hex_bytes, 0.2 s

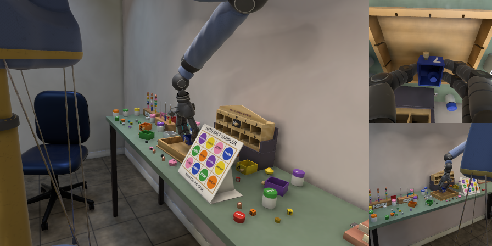R 39 368 1142, 20 97 12, -51 -1 86, 48, tips 0 -36 176, 15 35 178, -15 34 178. Base. Camera 442, 1 26 97, 100 -4 0

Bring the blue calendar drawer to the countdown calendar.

6D87C46E67DD7A1824C7B800800800800800800800800800800800800
